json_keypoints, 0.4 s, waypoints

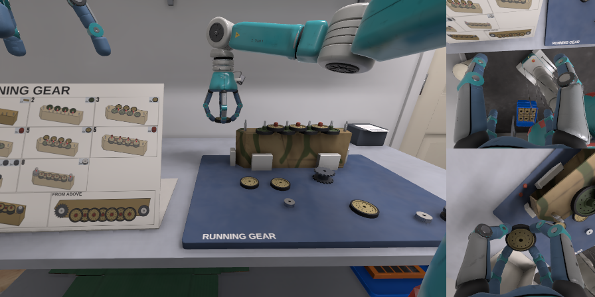R 547 -436 966, 0 1 -100, -78 62 0, 44, tips 0 -28 123, 29 0 123, 0 29 123, -28 0 123. L 416 -52 1112, 0 0 -100, 0 -100 0, 126, tips 0 73 123, 73 0 123, 0 -73 123, -73 0 123. Base. Head -43 21. Camera 145 -63 1077, 68 -64 -36, -68 -73 0
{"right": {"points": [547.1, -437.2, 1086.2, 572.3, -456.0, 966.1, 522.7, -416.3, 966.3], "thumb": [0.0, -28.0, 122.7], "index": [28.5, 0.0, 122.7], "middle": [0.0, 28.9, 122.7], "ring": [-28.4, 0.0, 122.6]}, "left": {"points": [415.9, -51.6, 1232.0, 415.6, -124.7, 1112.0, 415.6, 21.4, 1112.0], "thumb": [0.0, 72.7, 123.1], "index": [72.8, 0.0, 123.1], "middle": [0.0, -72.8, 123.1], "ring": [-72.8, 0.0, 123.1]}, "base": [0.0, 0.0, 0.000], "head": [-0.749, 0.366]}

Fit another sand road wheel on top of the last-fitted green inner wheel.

{"right": {"points": [473.6, -485.3, 1110.5, 481.5, -506.7, 990.2, 465.5, -460.5, 990.9], "thumb": [0.0, -17.9, 119.2], "index": [14.2, 0.0, 117.5], "middle": [0.0, 14.0, 117.2], "ring": [-13.5, 0.0, 117.2]}, "left": {"points": [415.4, -51.6, 1232.0, 415.3, -124.7, 1112.0, 415.3, 21.4, 1112.0]}, "base": [-0.1, 0.0, 0.000]}
